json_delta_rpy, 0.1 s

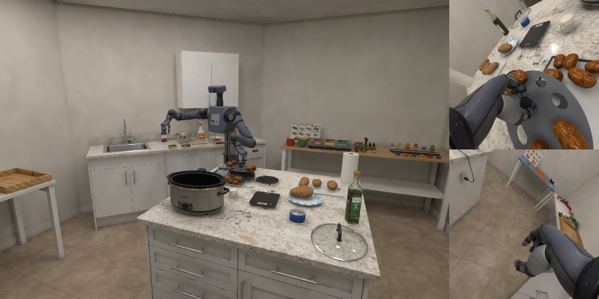R 521 -291 287, 0 -1 -100, 97 26 0, 22, tips 15 21 124, 15 73 126, 7 43 74, -10 40 66, -21 39 59. L 412 610 128, 0 0 -100, -14 -99 0, 27, tips 15 -27 124, 24 -68 125, 6 -70 125, -10 -42 56, -22 -42 51. Base. Camera 1973 1980 715, -69 -69 -22, -71 71 0

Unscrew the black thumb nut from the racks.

{"left": {"rotation": {"roll": 0.1, "pitch": 0.1, "yaw": -11.5}, "grip": 0.31, "middle": {"middle_x": 0.0, "middle_y": 0.9, "middle_z": 0.0}}}
